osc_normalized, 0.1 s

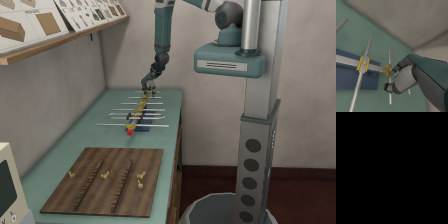R 524 -124 109, -9 -7 -99, 99 -15 -8, 17, tips 15 24 125, 14 70 125, 7 44 74. Base. Camera -258 1147 623, 43 -82 -39, -89 -46 -3

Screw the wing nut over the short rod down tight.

[0.028, 0.019, -0.001, 0.000, 0.000, 0.017, 0.66, 0.000, 0.000, 0.000, 0.000, 0.000, 0.000, 0.000, 0.000, 0.000, 0.000, 0.000, 0.000]
